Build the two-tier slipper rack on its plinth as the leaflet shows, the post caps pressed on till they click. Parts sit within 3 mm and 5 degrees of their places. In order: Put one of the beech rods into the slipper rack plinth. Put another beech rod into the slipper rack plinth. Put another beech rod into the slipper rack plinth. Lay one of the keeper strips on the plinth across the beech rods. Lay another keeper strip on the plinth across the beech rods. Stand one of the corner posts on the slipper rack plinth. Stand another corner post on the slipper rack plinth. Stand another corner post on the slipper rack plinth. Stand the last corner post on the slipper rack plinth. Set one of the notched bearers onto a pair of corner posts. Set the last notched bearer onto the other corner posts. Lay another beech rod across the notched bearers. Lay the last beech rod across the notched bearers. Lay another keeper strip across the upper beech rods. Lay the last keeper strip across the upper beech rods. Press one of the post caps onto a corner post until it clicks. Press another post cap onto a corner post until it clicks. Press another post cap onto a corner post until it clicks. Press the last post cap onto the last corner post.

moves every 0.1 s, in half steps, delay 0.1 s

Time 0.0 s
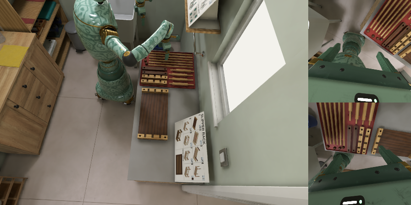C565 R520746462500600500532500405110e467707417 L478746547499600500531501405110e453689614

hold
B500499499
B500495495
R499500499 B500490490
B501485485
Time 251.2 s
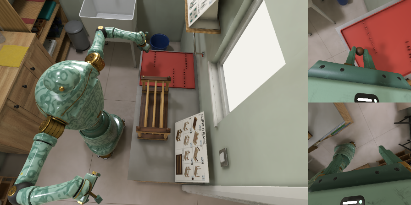C565 R425752246499600500466500406110e358720241 L489796509523594524572500430023e405745509

L500460434499556501500e499506499
L500460434500556500500e501508499
L499462432500556500500e503504500
L499464432500556500500e508502500
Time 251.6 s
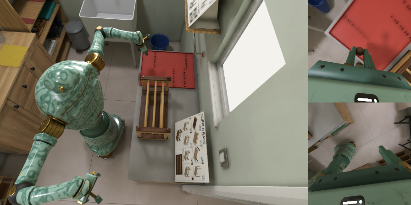C565 R425752246499600500466500406110e358720241 L489787495531594513537500407023e404746509

L500464431499558501500e516500501
L500464431499558501500e521496501
L497466431500556500500e521494501
L496468432500554500500e525498500
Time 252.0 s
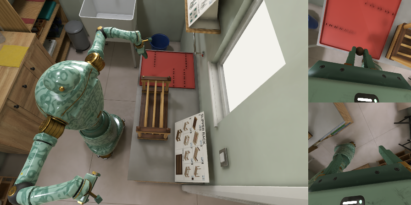C565 R425752246499600500466500406110e358721241 L489780482534594500501500400023e406746509

L495468434499556501500
L497468434499556501500
L497470434499556501500
L495470434499556501500
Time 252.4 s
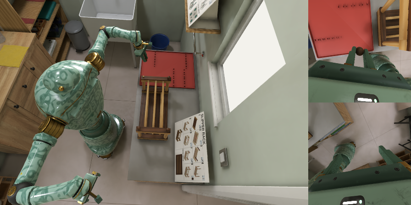C565 R425752246500600500466500406110e358720241 L488772466530594485456500410023e413744509

L495468434500556500500e548488493
L493468432500556500500
L493468435499556501500
L493468435499556501500
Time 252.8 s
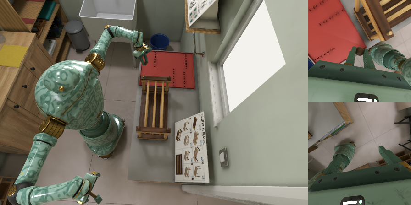C565 R425752246499600500466500406110e358720241 L487767454523594475427500432023e423741508

L493470435500556500500
L493476435500554500500
L492482437499554501500
L492488445499548501500
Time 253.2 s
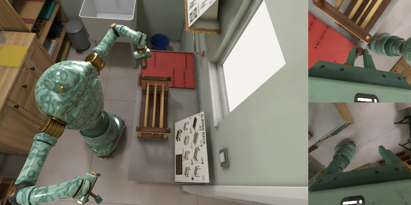C565 R425752246499600500466500406110e358720241 L486760440510594468405499468023e435734504

L495496456499540499500
L497514469499528499500
L497528483500516500500
L498530493500508500500
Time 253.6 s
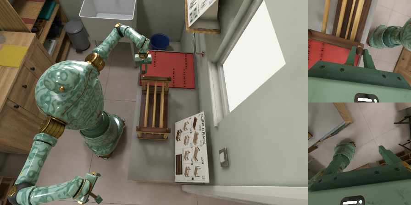C565 R425752246499600500466500406110e358720241 L485759429499594466400499500023e443731500

L499522499
L499512499
hold
L499500501
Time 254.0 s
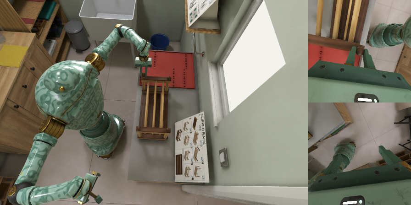C565 R425752246499600500466500406110e358720241 L485764427497594466400499506023e443732500

hold
hold
hold
L500502500
L500508500
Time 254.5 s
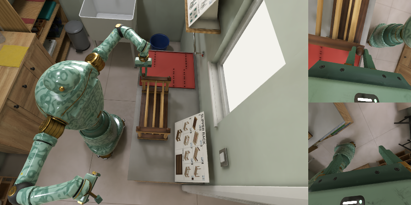C565 R425752246499600500466500406110e358720241 L485765427497594466400499506023e443732500

L499512501
L499514501
L500518500
L500522500
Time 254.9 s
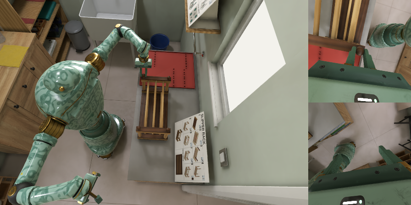C565 R425752246499600500466500406110e358720241 L485767427497594466400499506023e443732501

L500520500
L499516501
L499520501
L501520501
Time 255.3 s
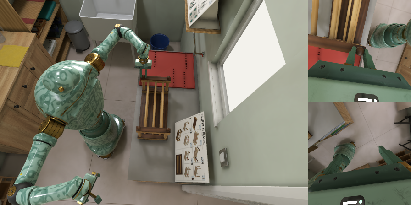C565 R425752246500600500466500406110e358720241 L485770427497594465400499506023e442733501

L501520501
hold
L499514501
L499506501
L500498503
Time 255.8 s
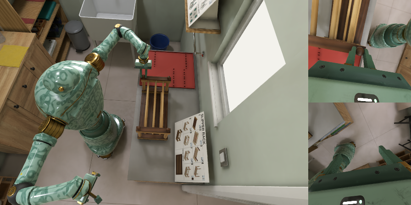C565 R425752246500600500466500406110e358720241 L485770427497594465400499506023e442733501

L499490501
L500486500
L499488499
hold
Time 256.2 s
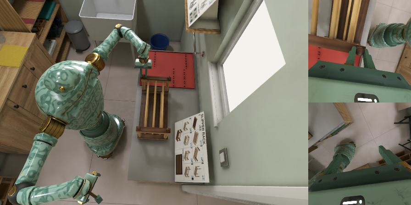C565 R425752246499600500466500406110e358720241 L485769427497594466400499506023e442733501

L499494501
hold
hold
hold
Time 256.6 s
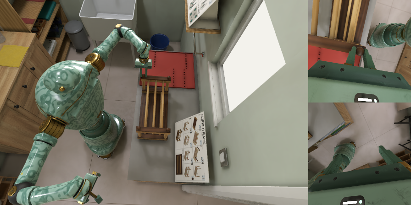C565 R425752246499600500466500406110e358720241 L485768427497594466400499506023e443732501

L500502500
L499504501
L497506500
L499506501500500500511
L500504500
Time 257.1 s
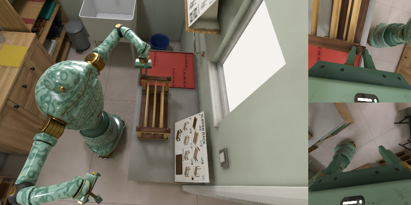C565 R425752246499600500466500406110e358720241 L485769427497594466400499506023e442733501

hold
hold
hold
hold
L499478501
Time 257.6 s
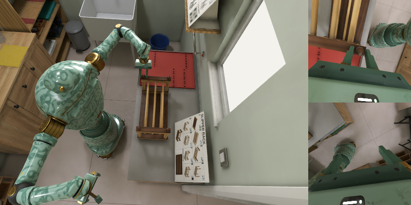C565 R425752246499600500466500406110e358720241 L485770427497594466400499506034e442733501

L499456501
L500450500
L503458503500500500506
L520466519
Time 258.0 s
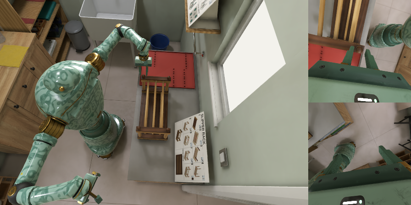C565 R425752246499600500466500406110e358720241 L485762427497594466400499506034e444731500

L542474537500500500511
L562480557
L573486568500500500508e511490491
Re497496503 L576488568e515486490
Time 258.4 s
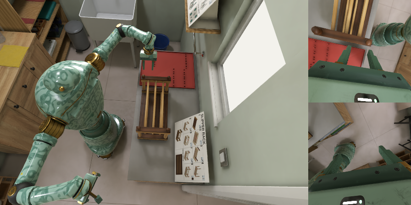C565 R425752246499600500466500406110e358720241 L495756437497594466400498506058e445730499

L569488561
L547492543
L526496525
L509498511
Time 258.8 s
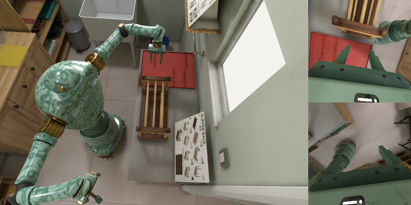C565 R425752246499600500466500406110e358720241 L508754448496594466400498506058e449728497

L501498504501500499503
hold
L500500500500500500500
hold
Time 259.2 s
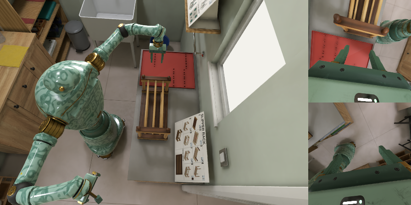C565 R425752246499600500466500406110e358720241 L508754449497594466400499506061e449728497

hold
hold
hold
hold
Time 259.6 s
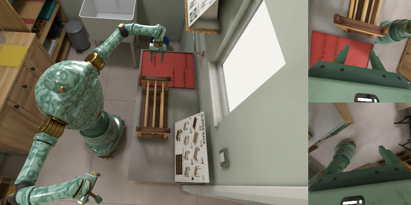C565 R425752246499600500466500406110e358720241 L508754449497594466400499506061e449728497

hold
hold
hold
hold
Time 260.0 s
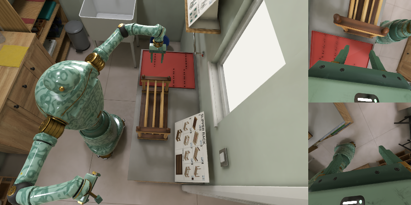C565 R425752246499600500466500406110e358720241 L508754449497594466400499506061e449728497

done
